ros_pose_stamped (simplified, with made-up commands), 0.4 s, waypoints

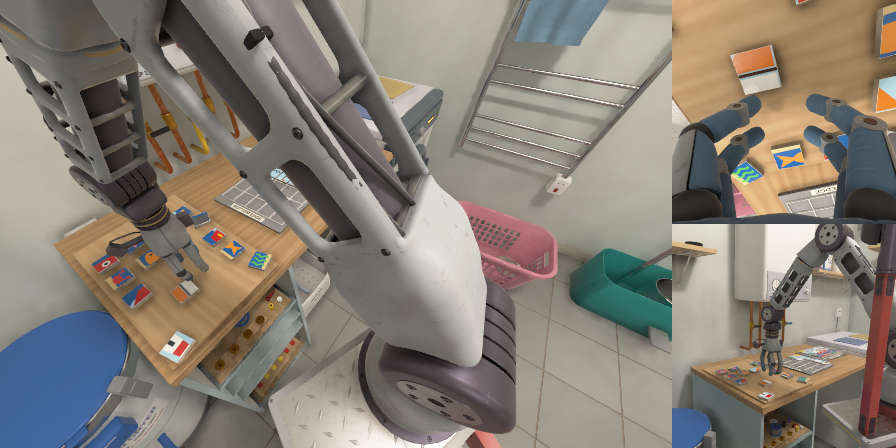R 732 270 861, 1 -1 -100, 99 16 1, 43, tips 18 -29 147, 18 29 147, -18 29 147, -18 -30 147. Base. Camera 291 148 1345, 56 -35 -75, -53 -85 0
pose: {position: {x: 0.7321, y: 0.2702, z: 0.8611}, orientation: {x: 0.649, y: 0.760, z: -0.001, w: 0.006}}
gripper: {position: 0.0429}
thumb: {thumb_x: 0.0184, thumb_y: -0.0294, thumb_z: 0.1467}
index: {index_x: 0.0184, index_y: 0.0295, index_z: 0.1465}
middle: {middle_x: -0.0184, middle_y: 0.0290, middle_z: 0.1466}
ring: {ring_x: -0.0184, ring_y: -0.0295, ring_z: 0.1466}
base: {forward: 0.0000, left: 0.0000, turn_left: 0.000}

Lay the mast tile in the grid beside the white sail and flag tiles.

pose: {position: {x: 0.6977, y: 0.3066, z: 0.8467}, orientation: {x: 0.580, y: 0.815, z: -0.002, w: 0.004}}
gripper: {position: 0.0440}
thumb: {thumb_x: 0.0184, thumb_y: -0.0294, thumb_z: 0.1468}
index: {index_x: 0.0184, index_y: 0.0293, index_z: 0.1463}
middle: {middle_x: -0.0184, middle_y: 0.0294, middle_z: 0.1464}
ring: {ring_x: -0.0184, ring_y: -0.0294, ring_z: 0.1466}
base: {forward: 0.0002, left: 0.0000, turn_left: 0.000}
